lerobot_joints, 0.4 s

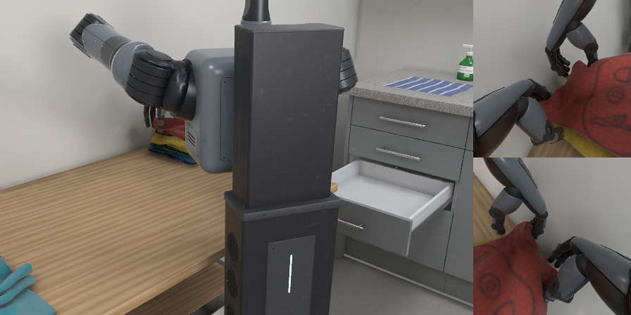R joints 77 25 -67 46 91 -47 -17, 769 -26 888, 4 4 -100, 67 74 5, 46, tips 17 15 123, 26 78 125, 6 78 125, -15 78 121. L joints 99 43 -119 88 56 -36 91, 712 82 878, 5 -1 -100, -100 5 -5, 47, tips 17 -15 123, 26 -78 124, 6 -78 125, -15 -78 121. Torso joints 610. Base. Camera -982 421 1394, 88 -33 -34, -34 -94 2
{"right_j1.pos": 76.9, "right_j2.pos": 24.5, "right_j3.pos": -67.1, "right_j4.pos": 46.2, "right_j5.pos": 91.1, "right_j6.pos": -47.0, "right_j7.pos": -17.5, "right_grip.pos": 48, "right_thumb_x.pos": 16.9, "right_thumb_y.pos": 15.0, "right_thumb_z.pos": 123.4, "right_index_x.pos": 26.4, "right_index_y.pos": 78.1, "right_index_z.pos": 124.6, "right_middle_x.pos": 5.6, "right_middle_y.pos": 77.9, "right_middle_z.pos": 124.9, "right_ring_x.pos": -15.4, "right_ring_y.pos": 78.3, "right_ring_z.pos": 121.0, "left_j1.pos": 98.7, "left_j2.pos": 42.9, "left_j3.pos": -118.8, "left_j4.pos": 87.8, "left_j5.pos": 56.3, "left_j6.pos": -36.2, "left_j7.pos": 90.8, "left_grip.pos": 49, "left_thumb_x.pos": 17.1, "left_thumb_y.pos": -15.2, "left_thumb_z.pos": 123.2, "left_index_x.pos": 26.4, "left_index_y.pos": -78.3, "left_index_z.pos": 124.4, "left_middle_x.pos": 5.6, "left_middle_y.pos": -78.4, "left_middle_z.pos": 124.6, "left_ring_x.pos": -15.4, "left_ring_y.pos": -78.2, "left_ring_z.pos": 120.7, "t1.pos": 609.5, "forward.pos": 0.0, "left.pos": 0.0, "turn_left.pos": 0.0}

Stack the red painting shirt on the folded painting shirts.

{"right_j1.pos": 77.0, "right_j2.pos": 24.1, "right_j3.pos": -66.4, "right_j4.pos": 45.1, "right_j5.pos": 91.7, "right_j6.pos": -47.1, "right_j7.pos": -18.5, "right_grip.pos": 48, "right_thumb_x.pos": 16.8, "right_thumb_y.pos": 15.2, "right_thumb_z.pos": 123.4, "right_index_x.pos": 26.3, "right_index_y.pos": 78.0, "right_index_z.pos": 124.6, "right_middle_x.pos": 5.6, "right_middle_y.pos": 77.8, "right_middle_z.pos": 125.0, "right_ring_x.pos": -15.1, "right_ring_y.pos": 78.1, "right_ring_z.pos": 120.5, "left_j1.pos": 98.8, "left_j2.pos": 42.8, "left_j3.pos": -118.8, "left_j4.pos": 87.2, "left_j5.pos": 56.9, "left_j6.pos": -36.0, "left_j7.pos": 90.0, "left_grip.pos": 48, "left_thumb_x.pos": 17.0, "left_thumb_y.pos": -15.5, "left_thumb_z.pos": 123.2, "left_index_x.pos": 26.4, "left_index_y.pos": -79.1, "left_index_z.pos": 124.5, "left_middle_x.pos": 5.6, "left_middle_y.pos": -78.4, "left_middle_z.pos": 123.9, "left_ring_x.pos": -15.4, "left_ring_y.pos": -78.3, "left_ring_z.pos": 120.7, "t1.pos": 609.5, "forward.pos": 0.1, "left.pos": 0.0, "turn_left.pos": 0.0}
